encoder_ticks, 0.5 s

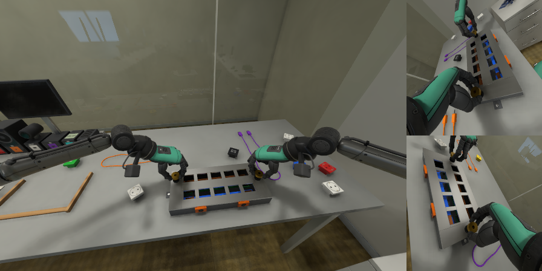R joints 79 66 -79 115 85 -51 -10, 478 -159 874, 0 -1 -100, 56 83 -1, 20, tips 14 31 124, 24 65 125, 5 66 125, -10 40 60, -21 40 54. L joints 74 68 -73 120 88 -53 -16, 444 143 874, 0 0 -100, -44 90 0, 19, tips 18 -30 123, 25 -64 125, 4 -64 124, -10 -40 59, -21 -40 54. Torso joints 218. Base. Head 5 29. Camera 159 9 1281, 79 8 -61, 9 -100 -1
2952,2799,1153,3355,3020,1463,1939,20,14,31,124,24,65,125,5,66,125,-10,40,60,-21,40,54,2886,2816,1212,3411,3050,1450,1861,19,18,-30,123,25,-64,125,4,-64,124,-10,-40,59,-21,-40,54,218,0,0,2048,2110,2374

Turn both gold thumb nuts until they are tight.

2926,2723,1152,3492,2528,1165,2855,7,16,39,122,23,61,124,6,61,123,-10,41,57,-22,42,51,2926,2617,1227,3130,3328,1089,1143,5,14,-47,118,22,-56,123,6,-56,122,-10,-42,56,-21,-41,51,218,0,0,2048,2110,2374
